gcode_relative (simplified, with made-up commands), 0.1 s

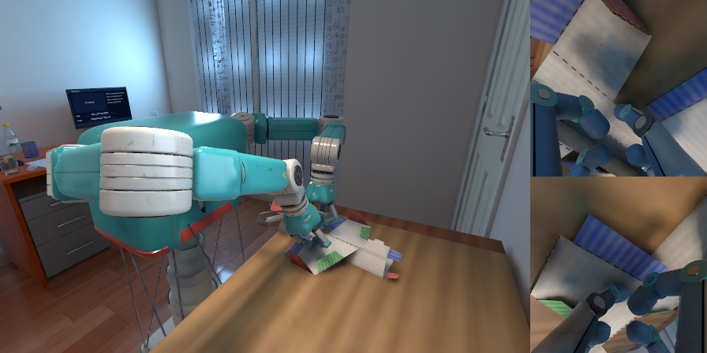R 424 19 840, 18 40 -90, 36 82 44, 3, tips 0 3 122, 19 0 91, 0 19 91, -20 0 91. L 393 126 824, -4 -16 -99, 24 96 -17, 9, tips 0 3 125, 19 0 91, 0 -20 91, -19 0 91. Base. Camera 615 -522 1220, -48 81 -34, 87 50 -3

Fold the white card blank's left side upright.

T1 G91 G1 X0.0 Y0.0 Z0.0 A0.0 B0.0 C0.0 S33.7
T1 M100 (thumb) 0.0 1.0 -0.1
T2 G91 G1 X0.3 Y0.4 Z0.5 A-0.9 B0.1 C0.3 S0.3
